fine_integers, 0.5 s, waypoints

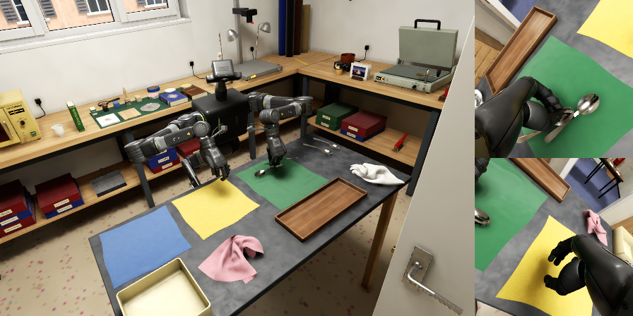R 421 -265 82, -12 0 -99, 99 0 -12, 26, tips 15 26 124, 23 67 125, 6 67 125, -10 40 66, -21 39 60. L 486 -19 67, -27 7 -96, -93 23 28, 0, tips 15 -38 124, 23 -50 124, 6 -50 125, -10 -42 56, -22 -42 51. Base. Camera 1325 -757 823, -71 46 -54, 58 81 -8
42137,-26526,8233,-21554,-21630,1206,2612,1469,2614,12394,2336,6743,12510,643,6710,12514,-951,3978,6619,-2112,3909,5965,48570,-1913,6708,18215,-23165,-3362,0,1548,-3771,12367,2316,-5049,12448,605,-4994,12477,-1008,-4247,5596,-2173,-4184,5075,0,0,0

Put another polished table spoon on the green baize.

41181,-29515,8203,-21694,-21783,996,2620,1467,2618,12395,2388,6782,12496,641,6717,12511,-955,3977,6626,-2063,3932,5899,47421,-6546,5814,20367,-20354,-3536,0,1637,-4600,12115,2206,-4599,12266,541,-4516,12267,-1070,-4312,5597,-2120,-4143,5108,-12,-17,-5
